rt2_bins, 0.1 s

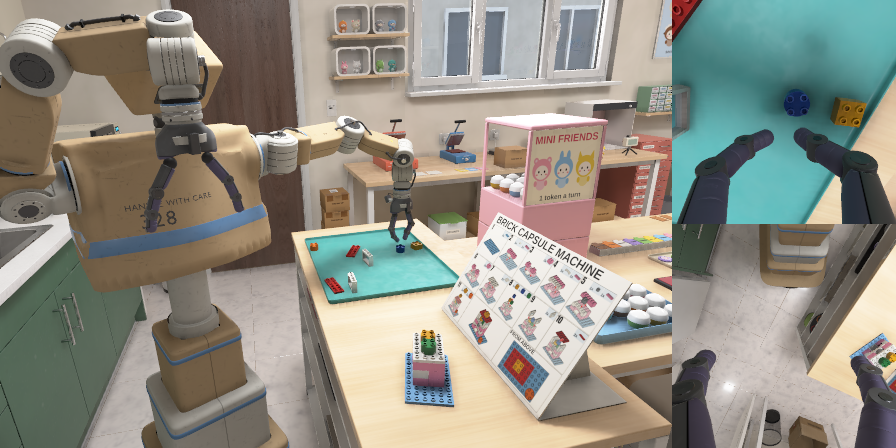R 342 -55 419, 0 0 -100, 0 100 0, 126, tips 0 -74 146, 0 74 147. L 4 752 70, 0 -1 -100, 5 100 -1, 18, tips 0 18 146, 0 -18 146. Base. Camera 1036 -278 629, -76 56 -33, 60 80 -4

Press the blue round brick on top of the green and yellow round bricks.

0 128 128 128 128 128 128 0 128 128 128 128 128 128 123 132 129 128 128 130 217 128 128 128 128 128 128 128 128 128
